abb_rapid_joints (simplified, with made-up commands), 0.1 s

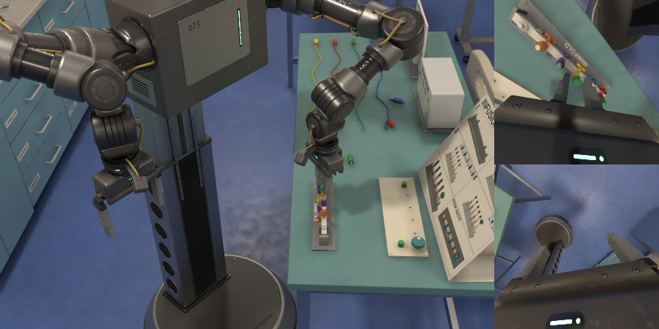R joints -19 123 17 139 -62 16 153, 334 -425 342, 0 0 -100, 0 -100 0, 110. L joints 84 13 -120 117 -64 -19 -97, 371 122 87, 0 0 -100, -95 32 0, 26. Torso joints 893. Camera 1141 -854 1138, -58 53 -62, 71 70 -6
T_ROB_R: MoveAbsJ [-19.4,123.2,16.7,138.7,-62.3,15.8,153.1], v10, fine, tool0;
T_ROB_R: g_MoveTo 110.0;
T_ROB_L: MoveAbsJ [84.0,13.3,-119.8,117.5,-64.4,-19.0,-97.2], v10, fine, tool0;
T_ROB_L: g_MoveTo 25.7;
Set_torso [892.7];

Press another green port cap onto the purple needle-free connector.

T_ROB_R: MoveAbsJ [-19.4,123.1,16.7,138.7,-62.3,15.8,153.1], v10, fine, tool0;
T_ROB_L: MoveAbsJ [85.4,13.5,-119.1,118.8,-65.2,-17.9,-96.0], v60, fine, tool0;
